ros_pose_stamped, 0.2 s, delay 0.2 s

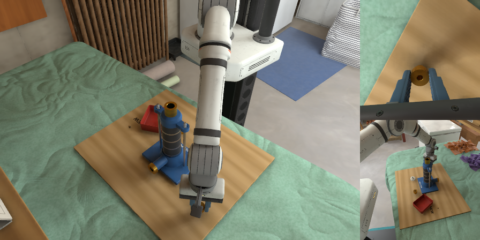R 552 489 835, 0 0 -100, 70 -71 -1, 28. Camera 814 734 1538, -43 -56 -71, -79 61 0
pose: {position: {x: 0.5518, y: 0.4889, z: 0.8351}, orientation: {x: -0.925, y: -0.380, z: 0.001, w: 0.002}}
gripper: {position: 0.0278}

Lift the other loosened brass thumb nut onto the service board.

pose: {position: {x: 0.5515, y: 0.4883, z: 0.8291}, orientation: {x: -0.925, y: -0.380, z: 0.001, w: 0.003}}
gripper: {position: 0.0005}
